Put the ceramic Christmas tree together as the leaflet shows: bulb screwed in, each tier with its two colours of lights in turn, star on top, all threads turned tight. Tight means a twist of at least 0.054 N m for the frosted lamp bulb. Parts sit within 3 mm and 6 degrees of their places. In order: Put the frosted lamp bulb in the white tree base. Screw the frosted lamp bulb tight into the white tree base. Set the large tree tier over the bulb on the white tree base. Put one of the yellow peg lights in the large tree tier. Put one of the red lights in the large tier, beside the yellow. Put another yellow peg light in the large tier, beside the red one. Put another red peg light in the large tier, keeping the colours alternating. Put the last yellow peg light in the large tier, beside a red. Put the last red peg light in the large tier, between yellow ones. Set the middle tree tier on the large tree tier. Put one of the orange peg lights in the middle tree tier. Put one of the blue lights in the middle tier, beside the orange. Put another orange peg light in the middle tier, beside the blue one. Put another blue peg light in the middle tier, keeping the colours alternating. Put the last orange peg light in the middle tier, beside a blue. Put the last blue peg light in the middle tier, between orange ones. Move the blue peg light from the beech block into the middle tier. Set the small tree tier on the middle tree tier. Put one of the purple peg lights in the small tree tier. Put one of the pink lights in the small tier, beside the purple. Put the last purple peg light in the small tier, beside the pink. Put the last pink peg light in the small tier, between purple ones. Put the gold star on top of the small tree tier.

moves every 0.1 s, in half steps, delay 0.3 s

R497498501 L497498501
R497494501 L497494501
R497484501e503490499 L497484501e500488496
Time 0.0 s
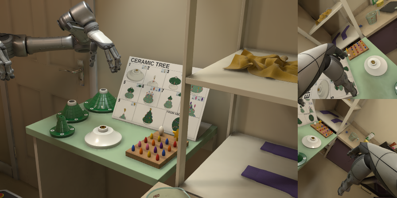C521 R375585526500600500586500448104t509490633i525612635m507613635r489613631e295557479 L455595586500600500414500552104t509510633i525388635m506387635r489387631e419588676

R497472501e503474499 L497470501e502474496
R497460501e503462499 L497458501e502462496
R496450500e504458502 L496448500e500456494
R497446501e504458502 L497446501e501454492
R497452501e504460502 L497454501e500458494
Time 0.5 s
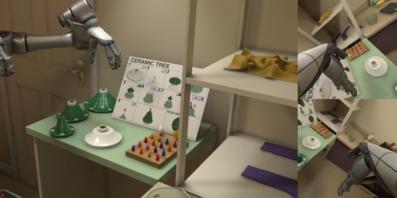C521 R375581526500600500586500448104t509490633i525612635m507613635r489613631e295554479 L455591586500600500414500552104t509510633i525388635m506387635r489387631e419584676

R497458501e503462499 L497458501e500462496
R497458501e503462499 L497456501e500460496
R497458501e503462499 L497456501e500460496
R497456501e504462502 L497456501e500460496
R497460501e504464502 L497458501e500464494
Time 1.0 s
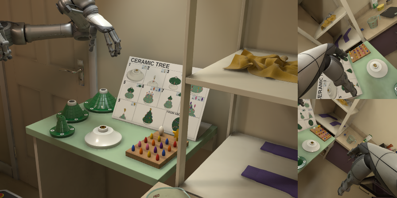C521 R375568526500600500586500448104t509490633i525612635m507613635r489613631e295541479 L455579586500600500414500552104t509510633i525388635m506387635r489387631e419572676

R497462501e503466499 L497460501e500466494
R497462501e503466499 L497462501e502464496
R497462501e503466499 L496464500e502464496
R497470501e503468497 L496470500e501468498
R497482501e503480497 L497482501e501480498
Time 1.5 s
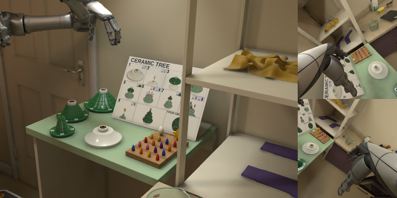C521 R375556526500600500586500448104t509490633i525612635m507613635r489613631e295530479 L455566586500600500414500552104t509510633i525388635m506387635r489387631e419561676

hold
hold
hold
hold
R495498502
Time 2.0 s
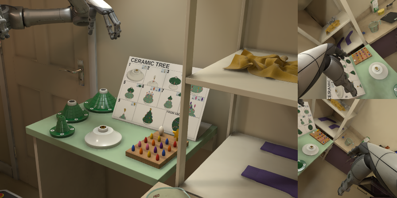C521 R375551526500600500586500448104t509490633i525612635m507613635r489613631e295523479 L455562586500600500414500552104t509510633i525388635m506387635r489387631e419554676

B500498502
B502493508
B504486516
B505479525
B507472534
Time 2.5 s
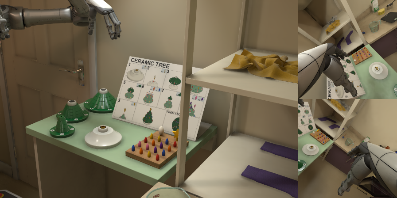C521 R375551526500600500586500449104t509490633i525612635m507613635r489613631e295523479 L455561587500600500414500551104t509510633i525388635m506387635r489387631e419554677

B509465541
B511459548
B513453556
B514449561
B516444567
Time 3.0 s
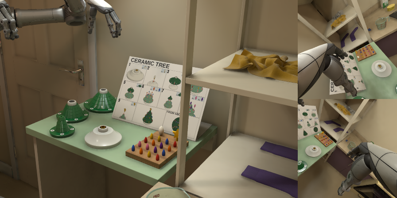C521 R382551525500600500591500458104t509490633i525612635m507613635r489613631e307523469 L454561593500600500409500542104t509510633i525388635m506387635r489387631e409554679

B518440571
B519437575
B519435578
B520433581
B520433581
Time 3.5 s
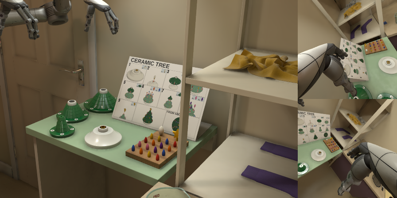C521 R398551524500600500599500484104t509490633i525612635m507613635r489613631e338523451 L450561609500600500401500516104t509510633i525388635m506387635r489387631e386554680

B520433580
B520433580
B519435578
B518437575
B518440571
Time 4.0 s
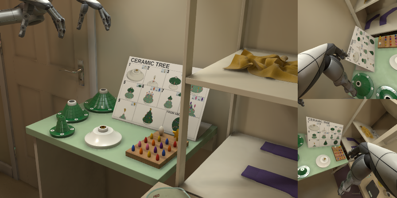C521 R416551528500600500599500515104t509490633i525612635m507613635r489613631e381523441 L440561625500600500401500485104t509510633i525388635m506387635r489387631e358554673

B516445566
B514450560
B513454555
B511460548
B509466540
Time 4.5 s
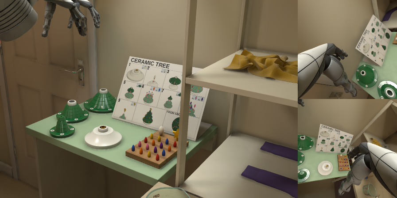C521 R432551536500600500591500541104t509490633i525612635m507613635r489613631e421523443 L428561636500600500409500459104t509510633i525388635m506387635r489387631e334554660

B507472532
B505479524
B503487516
B501494508
hold
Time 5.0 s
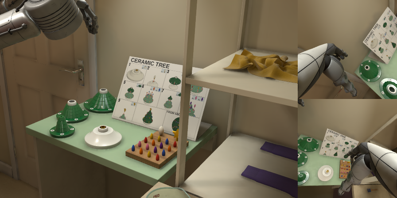C521 R439551543500600500583500555104t509490633i525612635m507613635r489613631e445523450 L419561640500600500417500445104t509510633i525388635m506387635r489387631e323554649

hold
hold
hold
L502498496
hold
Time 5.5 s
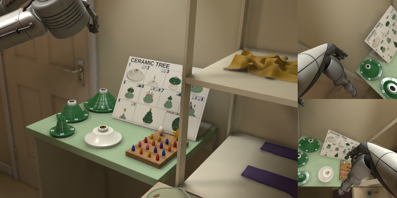C521 R439551544500600500582500557104t509490633i525612635m507613635r489613631e449523452 L417561642500600500418500443104t509510633i525388635m506387635r489387631e320554646

hold
hold
hold
Lr500505501
Lr499529498
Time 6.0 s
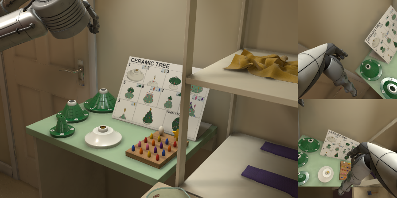C521 R439551544500600500582500557104t509490633i525612635m507613635r489613631e449523452 L418561641500600500418500443104t509510633i525388635m506387635r489387631e321554646

Li501500500r499563474
Lr501561447
Lr505532448
Lr502508471
Lr500502491
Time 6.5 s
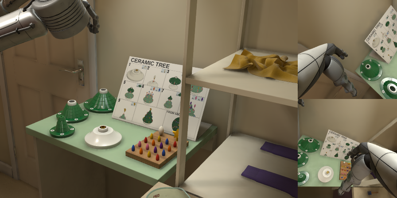C521 R439551544500600500582500557104t509490633i525612635m507613635r489613631e449523452 L418561641500600500418500443104t509510633i525388635m506387635r484439617e321554646

Lr500500495
hold
Rr500495501
Rr499471498
Ri501500500r499437474
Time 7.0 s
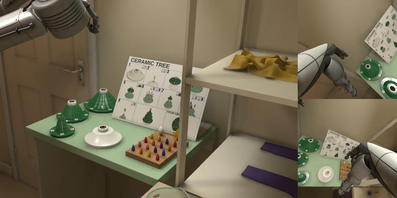C521 R439551544500600500582500557104t509490633i525612635m507613635r489613631e449523452 L418561641500600500418500443104t509510633i526388635m506387635r490457573e321554646

Rr500439447
Rr506467449
Rr502495470
Rr500500489
Rr500500495
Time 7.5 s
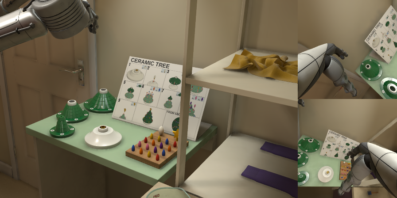C521 R439551544500600500582500557104t509490633i526612635m507613635r490545592e449523452 L418561641500600500418500443104t509510633i526388635m506387635r489456572e321554646

hold
R491502501502500505500
R480508507506500513500
R467514512511500522500e504512500
R453516520517502533500e504512495
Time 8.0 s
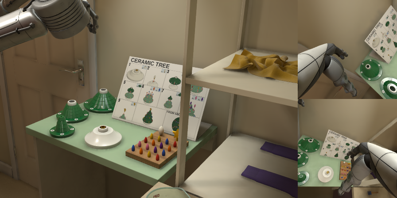C521 R439551544499600500582500557104t509490633i526612635m507613635r490544572e449523452 L418561641500600500418500443104t509510633i526388635m506387635r489456572e321554646

R437514522520506547500e507520494
R422510527523510561500e509528495
R414500530525514573500e509532493
R410484530524520585500e510536491
R414464532522530600500e510540485
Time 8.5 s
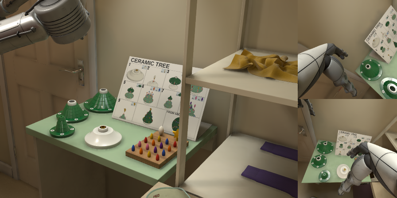C521 R428555549474596511582515556104t509490633i526612635m506613635r490544572e450526451 L417561641500600500418500443104t509510633i526388635m506387635r489456572e321554646

R427442535517538613500e510542487
R451422536510544625500e510548485
R486410540504550635500e509552482
R530406544495556645500e509556482
R579416545489560651500e508558481
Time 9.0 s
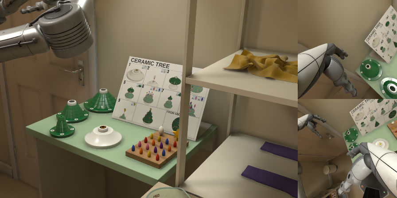C521 R401544562417533545553573544104t509490633i526612635m506613635r490544572e452534448 L417561641500600500418500443104t509510633i526388635m506387635r489456572e321554646

R623440543483562655500e506558481
R659476539479562660500e504558480
R684522529473564662500e503552477
R693574513470564658500
R685622495472566655500
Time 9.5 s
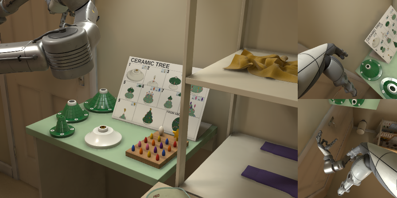C521 R422520576476451584450580533104t509490633i526612635m506613635r490544572e454546443 L418561641500600500418500443104t509510633i526388635m506387635r489456572e321554646

R665662476472568650500
R634686457469566641500e497546481
R598698440469566630500e496542483
R560702427469564619500e495536485
R529688419468562606500e494528483
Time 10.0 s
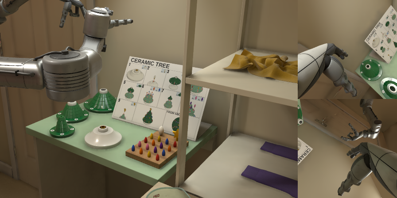C521 R475552576566518573429484568104t509490633i526612635m506613635r490544572e454558437 L418561641500600500418500443104t509510633i526388635m506387635r489456572e320554646

R503670417467558592500
R487646421468552578500
R475618427472546564500
R472590437475538550500
R475562449479528537500e499512502
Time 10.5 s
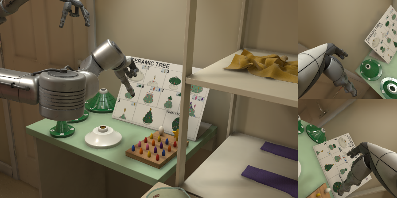C521 R485606554534591524507472596104t509490633i526612635m506613635r490544572e452567431 L418561641500600500418500443104t509510633i526388635m506387635r489456572e320554646

R481538466484518524500
R488518482490510513500
R494504493
hold
hold
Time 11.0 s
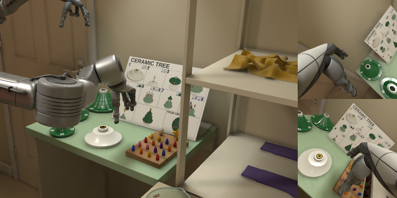C521 R478626539501600501539499592104t509490633i526612635m506613635r490544572e451570428 L418561641500600500418500443104t509510633i526388635m506387635r489456572e320554646

R498498499500500500500
hold
hold
R496496498
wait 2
Rt500502501i500499500
R504496502500498500500t501506501i500496501m500496500
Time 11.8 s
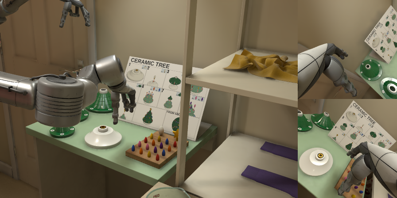C521 R478626539500600500540500592104t509490633i526612635m506613635r490544572e451570428 L418561641500600500418500443104t509510633i526388635m506387635r489456572e321554646

R509494506t501509501i500493500m500493500
R513496510500496500500t502510500i500491500m500490500
R519500512500492500500t501507500i500490500m500489500
R532508517501490498500i500490500m500489500
R539514520501488498500t500502499i500489500m500489500
R542518524500486500500t501506500i500489500m500490500
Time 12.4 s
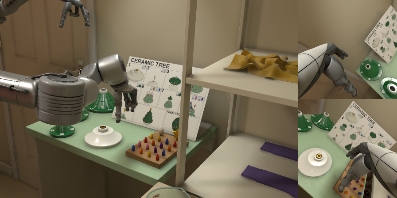C521 R480626540500600500538500592090t510499635i526604636m506606635r490544572e452569430 L418561641500600500418500443104t509510633i526388635m506387635r489456572e321554646

R545520527500486500500t501509500i500490500m500490500
R546518525501488498500t502510500i500490500m500489500
R546518525501486498500t502510500i500489500m500489500
R546518525501486498500t502510500i500495500m500490500
R544518524501486498500t502510500i500495500m500495500
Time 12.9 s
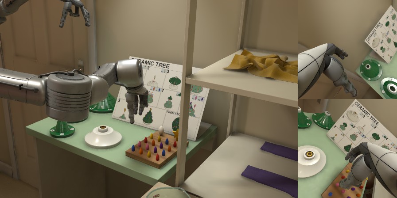C521 R491631546499600500527500596064t511507634i526587636m506588635r490544572e454571440 L418561641500600500418500443104t509510633i526388635m506387635r489456572e321554646

R544520524501486498500t502510500i500497500m500497500
R546518525501486498500t500506499i499493499m500496499r500500499
R546518525499488497500t500499500i500499500m500499500
R542516524499488497500t500501500
R531516519501490498500t500505500i500499500m500498500
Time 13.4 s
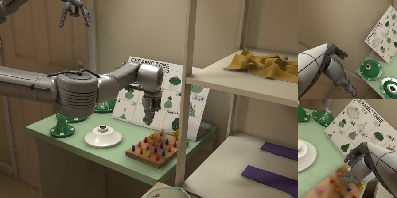C521 R505637554499600500513500599037t514523634i526576636m506576635r490544572e455575456 L418561641500600500418500443104t509510633i526388635m506387635r489456572e320554646

R521512513501492498500t501515497i499493498m500493498r500500497
R514512508t500501500i500501500m500501500r500500501
R507508503499498497500r500500501
R500504500
Ri500501500
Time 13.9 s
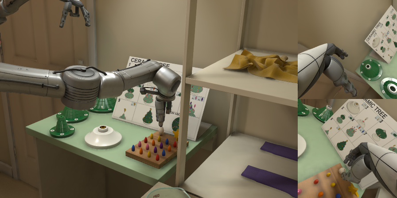C521 R515642560499600500502500600025t515531633i525571635m506571635r490544570e453578477 L418561642500600500418500443104t509510633i526388635m506387635r489456572e320554647

R495498496500500500500
hold
R494496498
hold
R494500498
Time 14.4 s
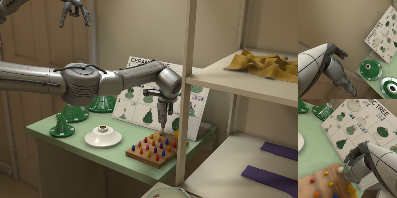C521 R517644560500600500501500600031t515527634i525575635m506575635r490544571e451578483 L417561641500600500418500443104t509510633i526388635m506387635r489456572e320554647

R490512498
R487526499
R490532498
R493530497501500498500
R493518497
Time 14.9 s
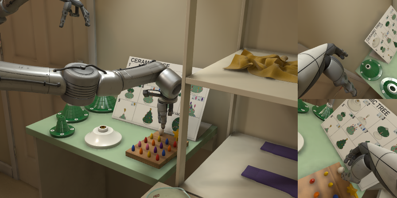C521 R517645561500600500501500600031t515527634i525574635m506575635r490544571e451579483 L417561641500600500418500443104t509510633i526388635m506387635r489456572e320554647

hold
hold
Rt500501500i500499500m500499500
Rt501505500i500496500m500495500
hold
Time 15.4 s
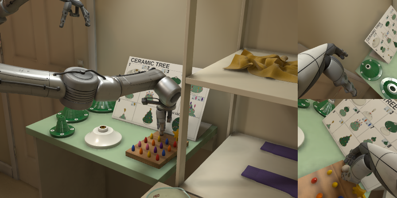C521 R516652561500600500501500600031t515527634i525574635m506575635r490544571e449583485 L418561641500600500418500443104t509510633i526388635m506387635r489456572e320554647

Ri500496500m500495500
Rt500503500i500496500m500495500
Rt500503500i500496500m500495500
Rt500503500i500496500m500495500
Rt500499500i500495500m500495500
Rt500501500i500499500m500499500
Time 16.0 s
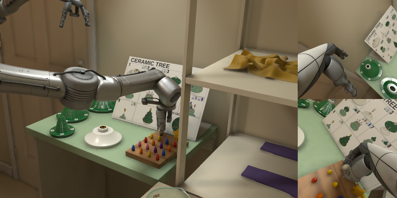C521 R516652561500600500501500600020t516532634i525569635m506568635r490544571e449583485 L418561641500600500418500443104t509510633i526388635m506387635r489456572e320554647

Rt501507498i500499499m500499499r500500499
Rt501513497i499498499m500498498r500500497
Rt501514496i499495498m500495497
R495492496t501511497i499494498r500500497
R495474496t501511497i499493498m500494498r500500497
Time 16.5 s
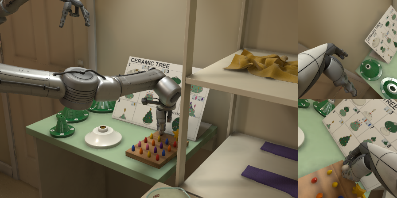C521 R516652561500600500501500600016t516533634i526566635m506565636r490544571e449583485 L418561641500600500418500443104t509510633i526388635m506387635r489456572e320554647

R491458496500498500500t501511497r500500497
R483458495500488500500t501511497r500500497
R473468493500478500500t501511497r500501497e502482505
R464480494500472500500t501512497r500501497e503486510
R458488496500466500500t501512497r500501497
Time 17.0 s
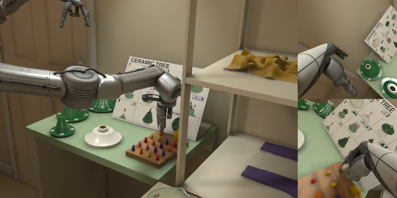C521 R516647561500600500500500600014t516535634i526566635m507564635r490544566e450581483 L418561642500600500418500443104t509510633i526388635m506387635r489456572e320554647

R458490496500464500500t501512497
R457490495499462502500t501511496r499501498
R455490493499462502500t501511496
R457492494499462502500t501511496r500501499
R457492494499462502500t501511497
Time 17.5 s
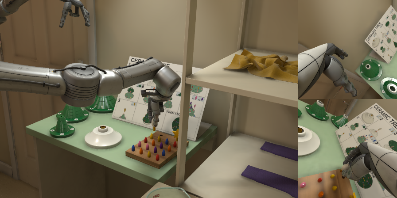C521 R508643561501600500473500596014t516535634i526566635m507564635r490545561e452578481 L418561641500600500418500443104t509510633i526388635m506387635r489456572e320554647

R455490495499464502500t501511497r500501500
R455490495499464502500t501511497
R457492494499462502500t501512497
R457492495500462500500t501512497
R457490495500462500500t501512497
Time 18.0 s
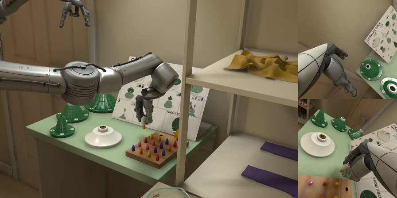C521 R498641560501600500441501581014t516535634i526566635m507564635r489546560e451578483 L418561641500600500418500443104t509510633i526388635m506387635r489456572e320554647

R459490494499464502500t501511497e492490529
R458492496499464502500t500511497e492490531
R459490494499462502500t500511497
R457490494499462502500t500512497
R457492495499464502500t500512497
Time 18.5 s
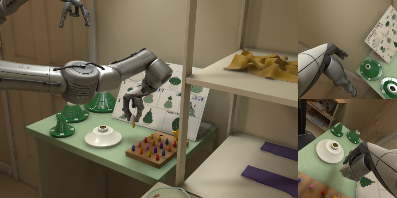C521 R487639559501600500417501555014t516535634i526566635m507564635r489547560e451577485 L417561641500600500418500443104t509510633i526388635m506387635r489456572e320554647

R458494496500464500500t500512496
R459492494500462500500t500512496
R459492494499464502500t500511496
R459492494499464502500t500511497
R459492494500462500500t500511497e495494522
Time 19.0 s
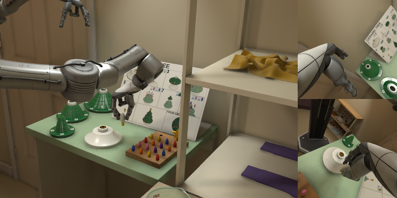C521 R477637558501600501403501523014t516535634i526566635m507564635r489547560e450577487 L417561642500600500418500443104t509510633i526388635m506387635r489456572e320554647

R461490495500464500500t500511497e497486523
R461490495497464501500t500512497e495476524
R461490495499464502500t500512497e497474524
R464492494500466500500t500512497e498474521
R474502496500478500500t500512496e496488520
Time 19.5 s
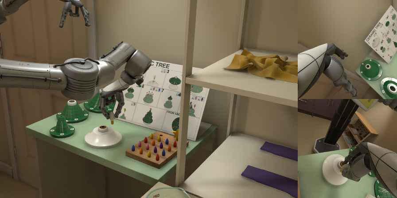C521 R466635558501600501401501488014t516535634i526566635m507564635r489547560e450576488 L417561642500600500418500443104t509510633i526388635m506387635r489456572e320554646

R484510496499488502500t500512496
Rt500511496
Rt500511497
R499498497t500511497
Rt500511497
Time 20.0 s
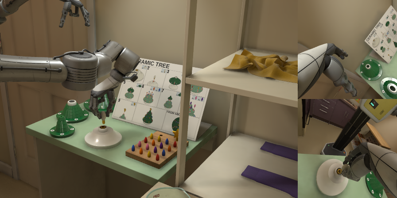C521 R458635557500600500407500463014t516535634i526566635m507564635r489547560e450571491 L417561642500600500418500443104t509510633i526388635m506387635r489456572e320554646

Rt500512497
Rt500512497
Rt500512497
R500498496t500512497
Rt500512496
